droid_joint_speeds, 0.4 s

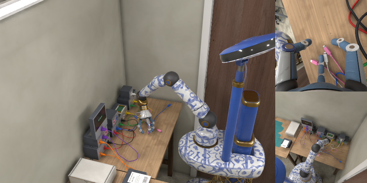R joints 18 42 -6 96 26 73 24, 452 -58 872, -27 51 -82, 39 -72 -58, 60, tips 0 -38 147, 34 20 147, -33 19 147. Torso joints 507. Base. Camera 140 1453 2189, 20 -82 -54, -98 -21 -4

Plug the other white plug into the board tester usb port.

[0.09, 0.02, -0.01, -0.15, -0.02, 0.24, -0.02, 0.73, 0.000, 0.031, 0.000, -0.028, -0.018, 0.000, 0.028, -0.018, 0.000, 0.000, 0.000, 0.000, 0.000]
